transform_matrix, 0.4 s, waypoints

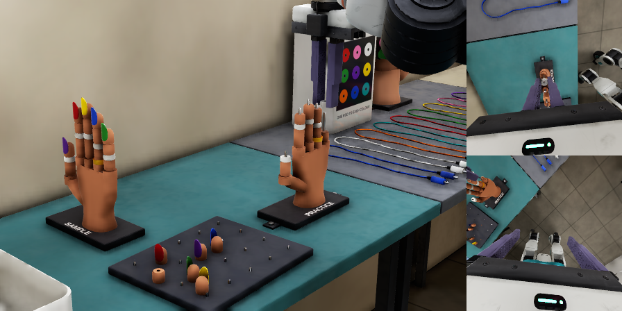R 370 45 348, 0 0 -100, -1 -100 0, 128. L 519 330 206, 0 0 -100, -61 -79 0, 19. Camera -824 390 553, 94 8 -32, 8 -100 0
right matrix: 1.000 -0.007 0.002 0.370 -0.007 -1.000 0.001 0.045 0.002 -0.001 -1.000 0.348; gripper: 0.128
left matrix: 0.794 -0.608 -0.001 0.519 -0.608 -0.794 -0.005 0.330 0.002 0.005 -1.000 0.206; gripper: 0.019

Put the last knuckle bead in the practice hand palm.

right matrix: 1.000 -0.007 0.002 0.370 -0.007 -1.000 0.002 0.045 0.002 -0.002 -1.000 0.348
left matrix: 0.793 -0.610 0.001 0.519 -0.610 -0.793 -0.004 0.330 0.003 0.002 -1.000 0.190; gripper: 0.000
